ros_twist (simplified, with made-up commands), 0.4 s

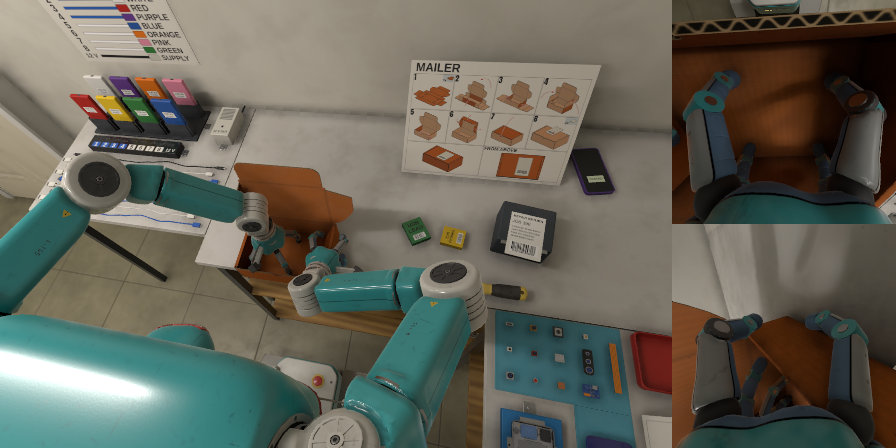R 457 -122 810, 79 2 -62, -45 70 -55, 64, tips 0 -39 123, 38 0 123, 0 39 124, -39 0 123. L 436 27 774, 0 0 -100, -68 74 0, 110, tips 0 61 123, 64 0 123, 0 -62 123, -63 0 123. Base. Camera 93 -316 1653, 44 20 -87, 20 -97 -13

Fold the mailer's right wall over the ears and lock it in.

right_twist: {linear: {x: -0.003, y: 0.003, z: -0.014}, angular: {x: 0.00, y: 0.00, z: 0.00}}
right_gripper: {position: 0.061}
right_thumb: {thumb_x: 0.000, thumb_y: 0.000, thumb_z: 0.000}
right_index: {index_x: 0.000, index_y: 0.000, index_z: 0.000}
right_middle: {middle_x: 0.000, middle_y: 0.000, middle_z: 0.000}
right_ring: {ring_x: 0.000, ring_y: 0.000, ring_z: 0.000}
left_twist: {linear: {x: 0.000, y: 0.000, z: 0.000}, angular: {x: 0.00, y: 0.00, z: 0.00}}
left_gripper: {position: 0.095}
left_thumb: {thumb_x: 0.000, thumb_y: 0.000, thumb_z: 0.000}
left_index: {index_x: 0.000, index_y: 0.000, index_z: 0.000}
left_middle: {middle_x: 0.000, middle_y: 0.000, middle_z: 0.000}
left_ring: {ring_x: 0.000, ring_y: 0.000, ring_z: 0.000}
cmd_vel: {linear: {x: 0.000, y: 0.000}, angular: {z: 0.000}}
